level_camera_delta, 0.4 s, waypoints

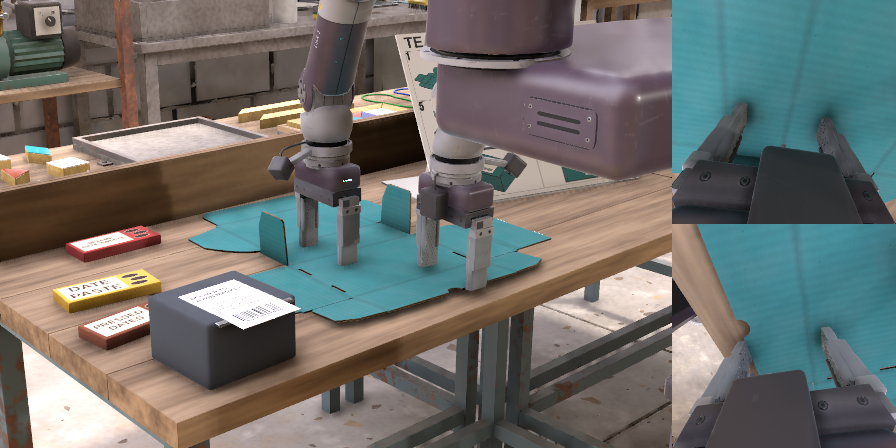R 150 473 1254, -1 100 3, -58 -3 81, 85. L -14 478 1356, 0 100 0, 58 0 -81, 84. Base. Camera 493, 0 31 95, 100 0 0

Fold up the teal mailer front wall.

R489479509501501502497 L503514496500500499501 B500500500
